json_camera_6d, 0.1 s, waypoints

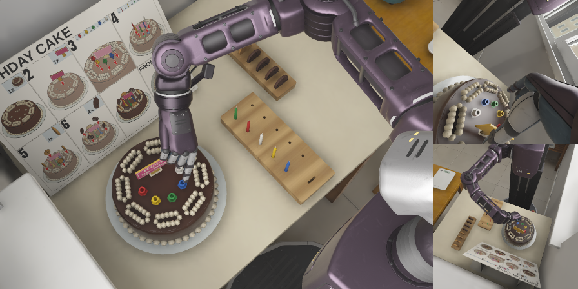R -74 21 878, -27 50 82, 37 84 -40, 60, tips 13 -11 103, 13 87 104, 5 37 62, -8 33 55, -18 33 50. Base. Camera 991, -1 -40 -92
{"arm": {"position": [-0.074, 0.021, 0.878], "rotation": [0.892, -0.197, 0.407, 0.366, 0.842, -0.396], "gripper": 0.060, "thumb": [0.013, -0.011, 0.103], "index": [0.013, 0.087, 0.104], "middle": [0.005, 0.037, 0.062], "ring": [-0.008, 0.033, 0.055], "little": [-0.018, 0.033, 0.050]}, "base": [0.000, 0.000, 0.000]}

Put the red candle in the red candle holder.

{"arm": {"position": [-0.072, 0.017, 0.874], "rotation": [0.890, -0.188, 0.416, 0.366, 0.838, -0.404], "gripper": 0.046, "thumb": [0.014, 0.000, 0.102], "index": [0.013, 0.076, 0.099], "middle": [0.006, 0.037, 0.062], "ring": [-0.008, 0.034, 0.055], "little": [-0.018, 0.033, 0.050]}, "base": [0.000, 0.000, 0.001]}
